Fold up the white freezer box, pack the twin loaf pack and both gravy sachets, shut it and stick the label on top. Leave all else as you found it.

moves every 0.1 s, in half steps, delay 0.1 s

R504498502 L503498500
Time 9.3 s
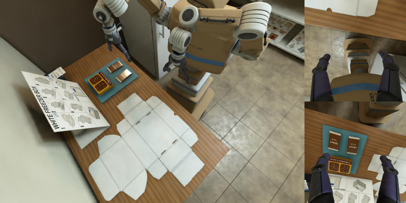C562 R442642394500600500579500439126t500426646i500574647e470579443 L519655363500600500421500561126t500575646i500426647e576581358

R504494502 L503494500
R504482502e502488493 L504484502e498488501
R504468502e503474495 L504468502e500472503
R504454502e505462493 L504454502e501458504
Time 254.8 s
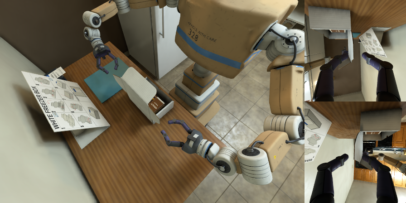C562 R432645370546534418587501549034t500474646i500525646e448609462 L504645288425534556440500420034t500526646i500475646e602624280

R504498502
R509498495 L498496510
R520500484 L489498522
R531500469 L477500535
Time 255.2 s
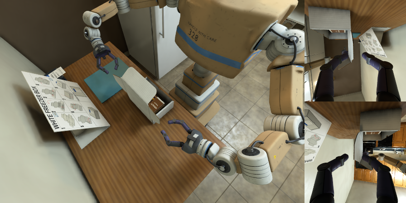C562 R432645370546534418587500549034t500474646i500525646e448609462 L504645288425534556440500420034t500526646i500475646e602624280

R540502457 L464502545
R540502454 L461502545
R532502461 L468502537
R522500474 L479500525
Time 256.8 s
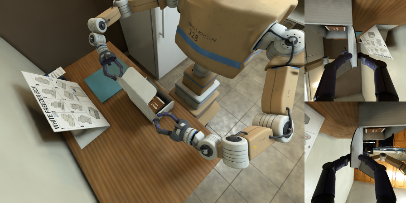C562 R441646358546534418587500549012t500486646i500515647e449615459 L494646299425534556440499420010t500512646i500485647e596629283

Rt500499500i500495500 Lt500494500i500505500
Rt500499500i500495500 Lt500495500i500505500
Rt500498500i500495500 Lt500499500i500505500
Ri500495500 Lt500488493i500518491
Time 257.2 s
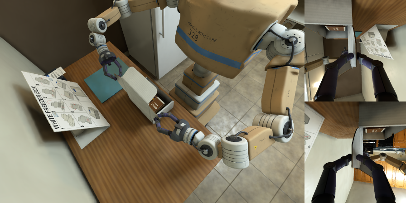C562 R441646358546534418587500549005t500487646i500509647e449615459 L494646299425534556440499420001t500507647i500489647e596629283

Rt500505498i500494497 Lt500476485i500534478
Rt500516493i500480489 Lt500467476i500543464
Rt500504499i500494498 Lt500469477i500542466
Rt500514493i500477487 Lt500468477i500542466
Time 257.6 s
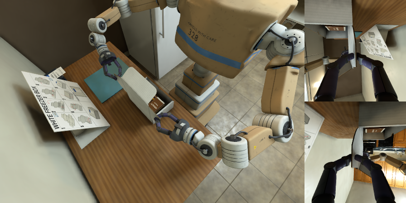C562 R441646358546534418587500549000t500489645i500505645e449615459 L494646299425534556440500420000t500505645i500492646e596629283

Rt500525485i500463473 Lt500469478
Rt500531480i500458465 L503496500
hold
hold
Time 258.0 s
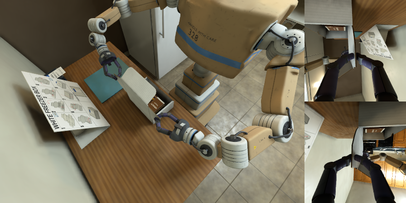C562 R441646358546534418587500549000t500490645i500503645e449615459 L494646299425534556440500420000t500505645i500492646e596629283

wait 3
R505498503500504500500 L505496503500496500500
R509498505500512500500 L509498508500490500500
R518498509500522500500 L514498514500480500500
R523498512500530500500 L516498520500470500500
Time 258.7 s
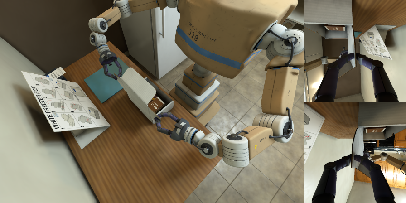C562 R442646358543534417589500546000t500490645i500503645e449616462 L494646299423535554443500418000t500505645i500492646e598630283

R529498513500536500500 L517498524501462502500
R530498512498540501500 L517498527501460502500
R533498509498542501500 L514498533501460502500
R537496504499542498500 L508496535501460502500
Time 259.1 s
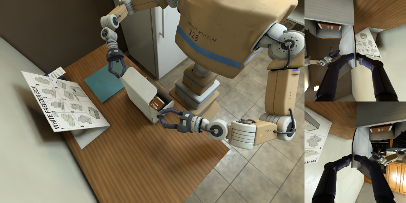C562 R446646361522535409597501524000t500490645i500503645e454621476 L497646303413535534464500407000t500505645i500492645e609640287

R542496497499540498500e512506524 L505496540501460502500
R546496493497538500500t500524486i500468477 L501496546501460502500t500476485i500534477
R542498494498528501500t500508497i500488494 L500498541500472500500t500492496i500513494
R536498494500516500500t500498500i500501500 L499498534500484500500t500502500i500499500
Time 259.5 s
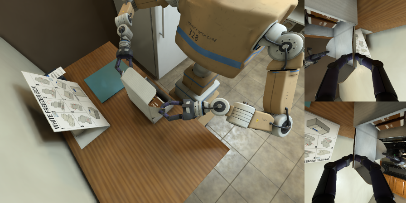C562 R452646361496534406600500495000t500490645i500503645e457622483 L498646309406534508491500400000t500504645i500492646e612648292

R528498493t500496500i500502499 L499498527t500504500i500498499
R523498494t500499500i500499499 L499498524t500501500i500501499
R523498494t500499500i500501500 L501498523t500501500i500499499
R523498494t500495500i500511501 L501498523t500507500i500494500
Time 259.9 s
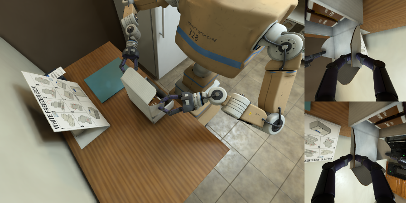C562 R457646360488535407599500488002t500486645i500504645e457624482 L498646314406534501499500400003t500509645i500490646e609651295

R523498494t500487500i500516501 L501498523t500515500i500485501
R523498494t500491500i500511501 L499498521t500509500i500492501
R521498494t500488500i500512501 L500498518t500513499i500491500
R521498491t500492500 L495498519t500509499i500496500
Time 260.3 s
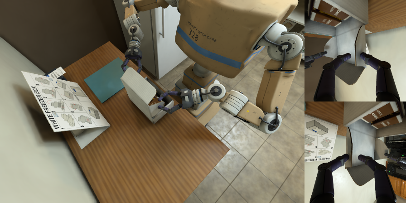C562 R461646360489534407599500488025t500474646i500516646e457626481 L498646318406534501499500400026t500522646i500480646e607652297

R528498480t500494500 L484498528
R535498466 L474498537
R535500451t500501500 L459498539t500498500
R527500444t500503501 L451498532t500496500
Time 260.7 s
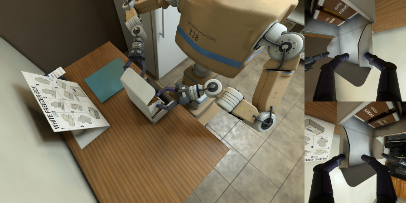C562 R466646356489534407599500488041t500465646i500523647e456629476 L495646324406534501498500400039t500532645i500477646e602654299

R517498448t500504501 L454498522t500494500
R508498462t500506500 L466498512t500494500
R506496479t500506500 L483496504t500494500
Rt500506500 Lt500495501
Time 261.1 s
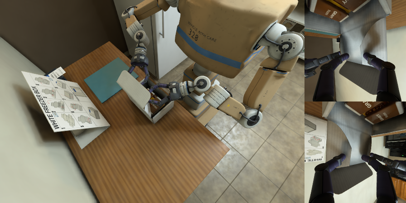C562 R469646346489534407599500488039t500468646i500524647e456633464 L485646328406535502498500400035t500528645i500476646e593656305

hold
R502498499t500503499
R501498502 L506498501
R500498516 L519498498
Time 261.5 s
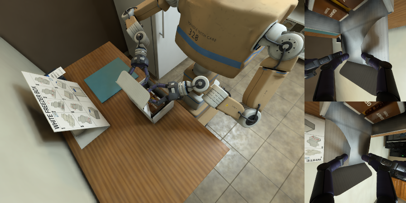C562 R469646345489534407599500488034t500473646i500524647e456634463 L485646328406534502498500400031t500523646i500476646e592656305

R495496535 L535498492500498500500
R483496552500498500500 L552498475t500501500
R468498565t500499501 L561498458
R446498560 L555498437
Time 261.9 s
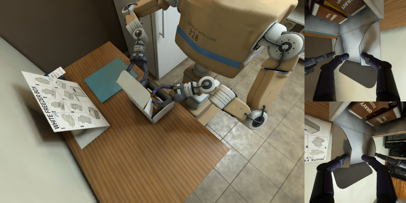C562 R467646353489535407599500489033t500474645i500524647e456631470 L492646325406534500499500400030t500523646i500476646e598656302

R433498547500496503500t500491501i500507500 L542498425497502500500t500506500i500494500
R433498535500484513500t500488500i500513500 L529498425487514500500t500513500i500487500
R442498530502470524500t500491500 L522498435476530502500
R448496527504460536500i500507500 L523496443464542501500
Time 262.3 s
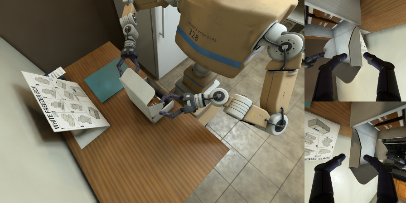C562 R454646362494534406600506496051t500464646i500532647e458624483 L500646311406535504493494400047t500532646i500469647e611650294

R452496527505454540500 L522496448459548500500
R455496524506450542500 L521494449457550501500
R458496521506448545500 L516494453457552501500
R471494506506448545500 L505494468457552501500
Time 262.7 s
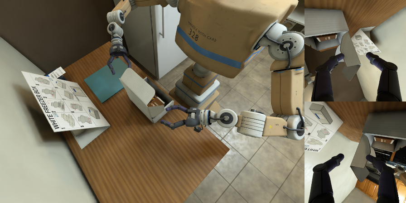C562 R444646367515539409590533528057t500463646i500536647e456618484 L504646301411538525462467414057t500537646i500464646e617640287

R485492489506448542500 L487494485457550501500
R497490471507448543500 L475492497454550501500
R504490463506450545500 L467492507456550500500
R507490461506452545500 L465490511456550500500
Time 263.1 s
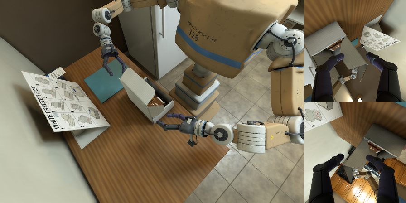C562 R441645364533548419560555558057t500463646i500536647e450614471 L501646298423548542436444447057t500537646i500464646e608629281

R508492465506456539500 L466490512460544499500e412420497
R518492465505466532500 L468490521469534500500e429432504
R528494464504478520500 L472494528479522499500
R534496469502490512500 L477496535
